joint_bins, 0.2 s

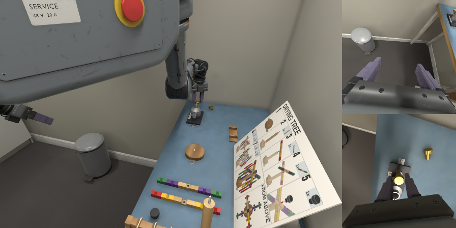R joints 7 12 53 77 48 -92 113, 252 -644 89, 0 1 -100, -57 -82 -1, 33. L joints 36 33 -48 84 -61 -11 -138, 508 84 180, 13 -62 -77, -94 -33 11, 94. Torso joints 682. Camera -340 95 587, 64 -56 -53, -67 -74 -3

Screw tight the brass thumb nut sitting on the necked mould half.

123 126 131 134 92 126 79 88 128 128 128 128 128 128 128 255 128
